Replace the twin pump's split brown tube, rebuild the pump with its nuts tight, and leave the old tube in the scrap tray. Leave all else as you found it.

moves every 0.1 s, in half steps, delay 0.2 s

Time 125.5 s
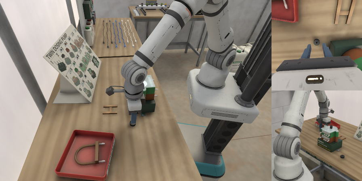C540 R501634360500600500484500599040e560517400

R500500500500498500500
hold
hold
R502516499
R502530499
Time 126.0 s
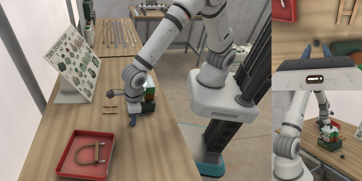C540 R501637360500600500484500599040e559518399

R502536499
R500530500
R503516501
hold
R500500500
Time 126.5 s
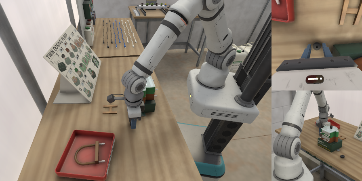C540 R501643360500600500484500599040e557520397

hold
R500500500500500500477
hold
hold
hold
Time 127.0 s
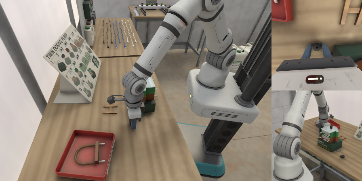C540 R501644360500600500484500599032e557521397

R500498500
R500486500
R500470500500494500500
R500448500500466500500
R501432502500432500500
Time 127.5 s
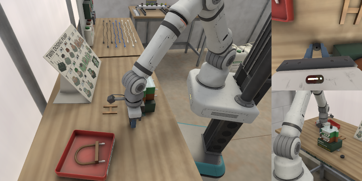C540 R501642360500600500483500599027e557520397

R499426503500406500500
R500430504502392499500
R502434504502386499500
R503434505502384499500
R505432509502384499500
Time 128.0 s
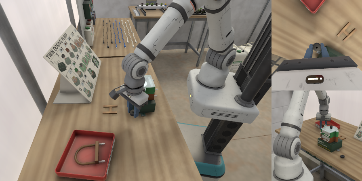C540 R502625361500600500423500564027e564514402

R505434511502386499500
R507436514501386497500
R509436518499384498500
R511436521500384500500
R514442529500384500500
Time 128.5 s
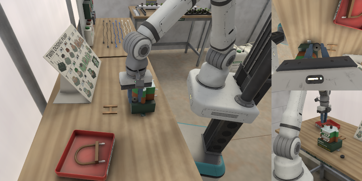C540 R503610363500600500402500478027e571508407

R521450537502384499500
R524462544502384499500
R528482551502386499500
R530504554502392499500
R526528547502420499500
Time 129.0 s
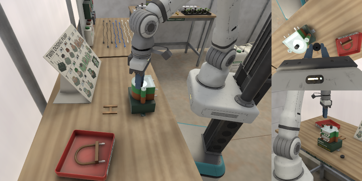C540 R507596371500600500468500405027e580502415

R519540533500452500500
R509540518500480500500
R503530505
R500516500
hold
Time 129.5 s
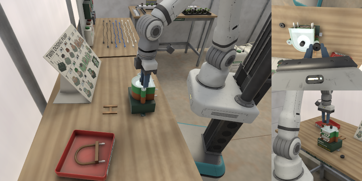C540 R513603381500600500528500404027e584500420

hold
hold
R500504500
R500508500
R501512502
R500510500
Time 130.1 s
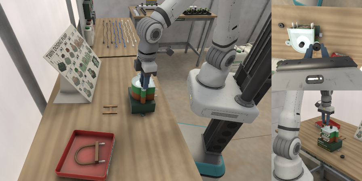C540 R513605381500600500528500404027e583500419

R500506500
hold
hold
R500502500500546500500
R500502500500592500500
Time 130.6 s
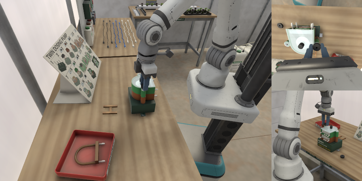C540 R513607381500600500527500404027e583500419

R500502500500618500500
R500502500500620500500
R500502500498620501500
R500502500499620503500
R500502500499620503500
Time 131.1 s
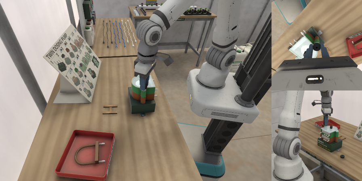C540 R513607381500600500448500414027e582500418

R500502500499620503500
R500502500498620501500
R500502500498620501500
R500502500499620503500
R500502500501620502500
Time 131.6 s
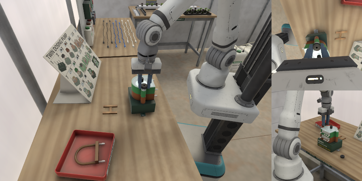C540 R513607381500600500400500502027e582500418

R500502500501620502500
R500502500501620502500
R502502499501620502500
R502502499501620502500
R502502499501620502500
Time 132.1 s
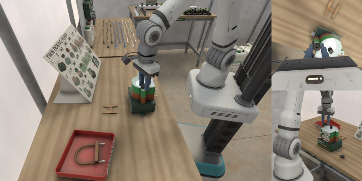C540 R513607381500600500452500588027e582500418

R502502499501620502500
R502502499499618503500
R502502499498618501500
R502502499498620501500
R502502499498620501500
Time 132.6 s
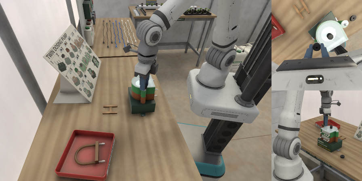C540 R513607381500600500552500586027e582500418

R502502499498620501500
R502502499499620503500
R502502499499620503500
R502502499499620503500
R502502499499620503500
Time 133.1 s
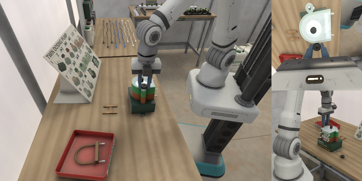C540 R513607381500600500600500498027e582501418

R500502500499612503500
R500502500501572502500
R500500500500530500500
hold
hold
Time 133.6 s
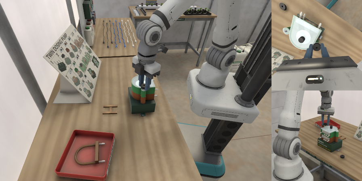C540 R513607381500600500565500424027e582500419

R500500500500500500510
R500500500500500500509
hold
hold
R500500500500492500500
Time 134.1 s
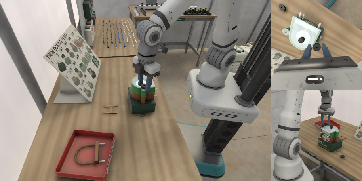C540 R513607381500600500565500424036e582500419

R500500500500454500500
R500500500500410500500
R502500499500386500500
R502500499502382499500
R500500500502382499500
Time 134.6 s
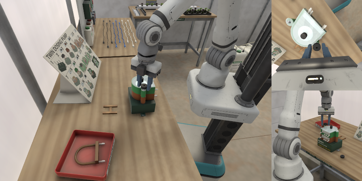C540 R513607381500600500590500456036e582500419

R500500500500382500500
R500500500500382500500
R500498500502382499500
R500500500502382499500
R500500500501382497500
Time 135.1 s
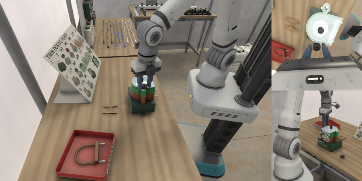C540 R513607381500600500589500546036e583500419

R501500502499380498500
R500498500500380500500
R500500500500382500500
R500500500502382499500
R500500500502382499500
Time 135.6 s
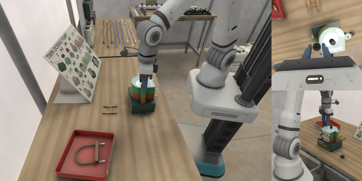C540 R513607381500600500504500600036e583500419

R500500500502382499500
R500500500500382500500
R500500500500380500500
R500498500502380499500
R500498500502382499500
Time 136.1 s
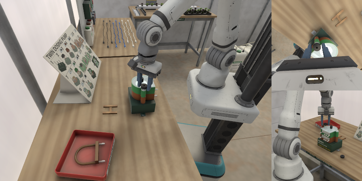C540 R513607381500600500410500544036e582500418

R500500500502382499500
R500500500499382498500
R500500500499382498500
R500500500500382500500
R500500500500382500500
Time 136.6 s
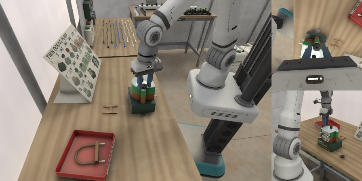C540 R513607381500600500412500453036e582500418

R500500500500380500500
R500500500502380499500
R501500502502390499500
R500498500500428500500
hold
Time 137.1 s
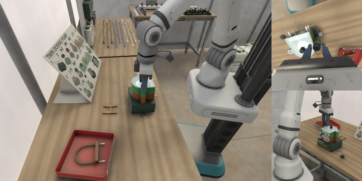C540 R513607381500600500506500400036e582501418

R500500500
R500500500500500500500
hold
hold
R502500499500500500482
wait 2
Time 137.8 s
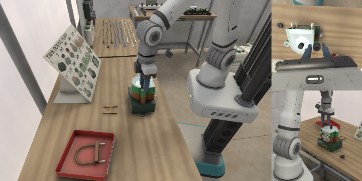C540 R513607381500600500528500404036e582500418

hold
R500500500500508500500
R500500500500548500500
R500500500500590500500
R500500500498614501500
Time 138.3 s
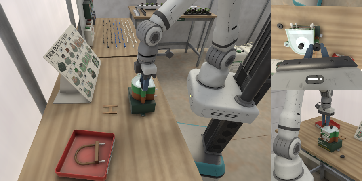C540 R513607381500600500524500403026e582500418

R500500500498618501500
R500500500500618500500
R500500500500618500500
R500500500501618502500
R500500500501618502500
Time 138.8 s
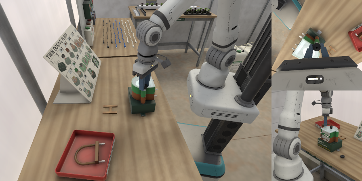C540 R513607381500600500431500427026e582501418

R500500500499618503500
R500500500498620501500
R500500500498620501500
R500500500499618503500
R500500500499618503500
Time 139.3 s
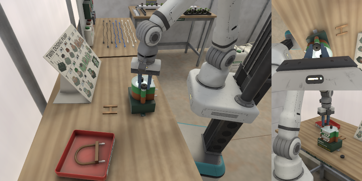C540 R513607381500600500401500513026e582501418

R501500502499618503500
R503500501500620500500
R503500501500620500500
R502500499500618500500
R502500499500618500500
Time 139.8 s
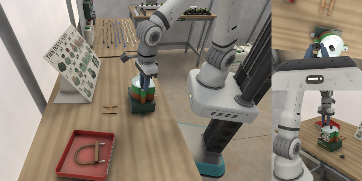C540 R513607381500600500461500592026e582500418

R502500499500618500500
R502500499500618500500
R502500499501618502500
R502500499501620502500
R502500499498620501500
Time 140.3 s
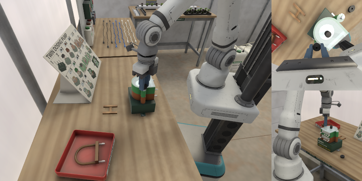C540 R513607381500600500568500573026e582501418

R502500499498618501500
R502500499498618501500
R502500499499618503500
R502500499499620503500
R500500500501612502500
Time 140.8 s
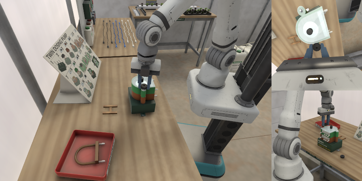C540 R513607381501600500597499477026e582501418

R500498500500572500500
R500498500500528500500
hold
hold
hold
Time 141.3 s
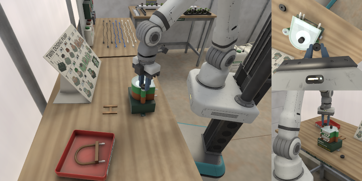C540 R513607381500600500565500424026e582501418

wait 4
R500496500500500500510
R500496500500500500509
hold
hold
R500502500500476500500
R502500499500432500500
R502500499500396500500
